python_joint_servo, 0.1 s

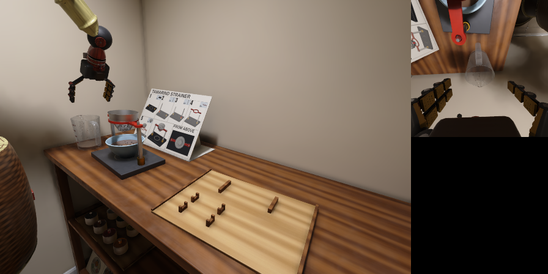R joints -6 1 34 102 41 48 67, 503 185 234, -2 49 -87, -100 1 3, 132. Torso joints 293. Base. Camera 80 -757 384, 76 56 -32, 60 -80 3
arm.servo_j([-0.099, 0.019, 0.600, 1.786, 0.721, 0.841, 1.164])
arm.gripper.move(0.132)
torso.move(0.293)
base.move(0.000, 0.000, 0.000)

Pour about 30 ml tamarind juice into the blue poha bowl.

finish()
